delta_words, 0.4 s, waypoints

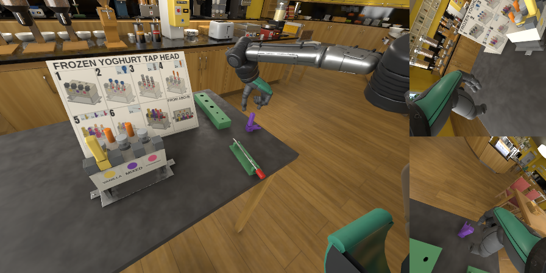R 199 305 526, 0 100 0, 96 0 29, 31, tips 15 15 125, 15 78 125, 6 44 74, -10 40 66, -22 39 60. L -461 209 82, -26 96 1, 5 2 -100, 38, tips 15 -20 124, 24 -73 125, 6 -73 126, -10 -40 66, -21 -39 59. Base. Head -22 33. Camera 426, 4 66 75, 100 -6 0

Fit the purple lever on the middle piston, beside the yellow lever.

R right 13 down 5 away 9 cw 4 close 1t501500500i500499500m500500500l500500500 L right 0t500501500i500500500m500500500r500500500l500500499 B500500500
